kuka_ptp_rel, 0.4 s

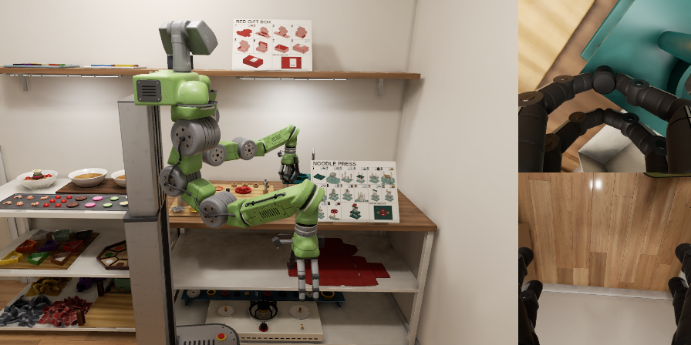R joints 37 -26 79 63 112 158 -16, 379 -423 926, 0 0 -100, 0 100 0, 126, tips 18 -74 147, 18 74 147, -18 74 147, -18 -74 147. L joints 33 14 62 28 133 130 -49, 515 483 915, 0 0 -100, 85 52 0, 14, tips 19 14 145, 18 -16 145, -18 -5 142, -18 5 142. Torso joints 713. Base. Camera 150 -1282 1522, 11 95 -30, 99 -11 1

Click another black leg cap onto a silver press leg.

R: PTP_REL {A1 -0.03, A2 0.06, A3 -0.04, A4 -0.03, A5 -0.01, A6 0.00, A7 0.03}
L: PTP_REL {A1 -0.08, A2 0.05, A3 1.57, A4 -0.57, A5 -1.11, A6 1.77, A7 -0.55}
L: GRIP(19.6)
L: SET_thumb({thumb_x 0.0, thumb_y 13.8, thumb_z 4.3})
L: SET_index({index_x 0.0, index_y -18.8, index_z 6.8})
L: SET_middle({middle_x 0.0, middle_y -14.1, middle_z 5.7})
L: SET_ring({ring_x 0.0, ring_y 14.1, ring_z 5.7})
